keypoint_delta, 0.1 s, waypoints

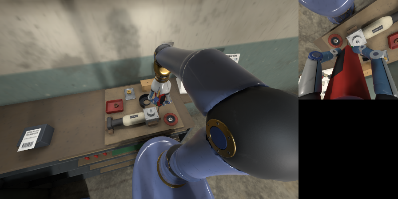R 54 459 358, 0 100 0, -69 1 73, 38, tips 0 -28 145, 25 5 145, -18 21 145. Base. Head -14 52. Camera 697, 0 78 62, 100 0 0

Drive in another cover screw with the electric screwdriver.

R500500502490499509508499488t500528485i462486474m533474474 B500500500 E499500
